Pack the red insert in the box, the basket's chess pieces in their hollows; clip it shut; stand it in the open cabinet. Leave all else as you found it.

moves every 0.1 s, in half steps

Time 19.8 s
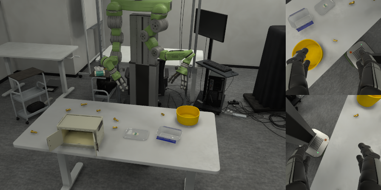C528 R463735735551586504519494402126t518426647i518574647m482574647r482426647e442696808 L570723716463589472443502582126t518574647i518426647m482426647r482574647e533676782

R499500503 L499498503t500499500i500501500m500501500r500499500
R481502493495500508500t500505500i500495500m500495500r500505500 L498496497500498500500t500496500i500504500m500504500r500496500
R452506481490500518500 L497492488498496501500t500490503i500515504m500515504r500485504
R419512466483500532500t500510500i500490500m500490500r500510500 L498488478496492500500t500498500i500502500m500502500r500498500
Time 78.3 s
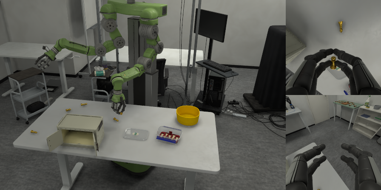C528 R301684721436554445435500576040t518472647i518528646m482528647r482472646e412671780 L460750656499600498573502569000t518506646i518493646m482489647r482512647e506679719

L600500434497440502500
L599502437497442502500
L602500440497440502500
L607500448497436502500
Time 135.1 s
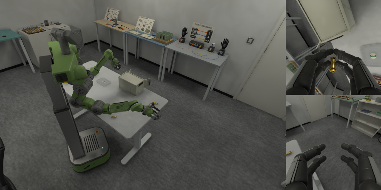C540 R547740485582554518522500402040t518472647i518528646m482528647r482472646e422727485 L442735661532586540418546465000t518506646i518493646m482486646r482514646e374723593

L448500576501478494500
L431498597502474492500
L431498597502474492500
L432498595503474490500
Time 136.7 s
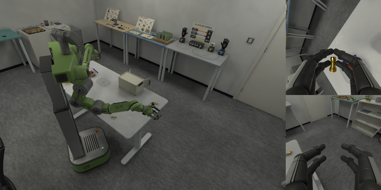C540 R547740485582554518522500402040t518472647i518528646m482528647r482472646e422727485 L372736715522579558505558419000t518506646i518493646m482486646r482514646e357722611

L383500500490454469500
L383506500491452467500
L386516502489452466500
L398538502485456471500
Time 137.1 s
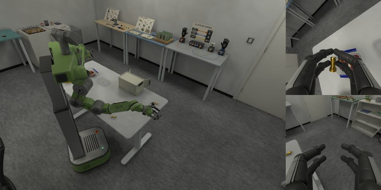C540 R547740485582554519522500402040t518472647i518528646m482528647r482472646e422727485 L348738716521578559544546423000t518506646i518493646m482486646r482514646e350721610

L411560502480464475500
L438586504473476482500
L461602503469486489500
L482610504470492492500
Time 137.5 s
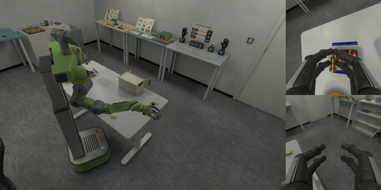C540 R547740485582554519522500402040t518472647i518528646m482528647r482472646e422727485 L337757716523586546561524424000t518506646i518493646m482486646r482514646e344721615

L490610501473496494500
L495594502477496496500
L496572500481496496500
L499540497489498499500
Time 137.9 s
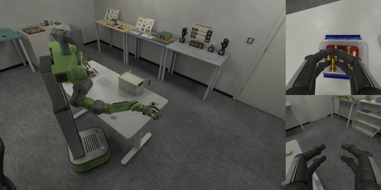C540 R547740485582554518522500402040t518472647i518528646m482528647r482472646e422727485 L336775717525591532563510423000t518506646i518493646m482486646r482514646e342721622

hold
hold
hold
hold
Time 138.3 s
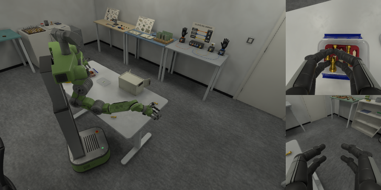C540 R547740485582554518522500402040t518472647i518528646m482528647r482472646e422727485 L336776716525592532563510423000t518506646i518493646m482486646r482514646e342722622

L498498499
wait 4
L499496497
hold
L499496497
hold
hold
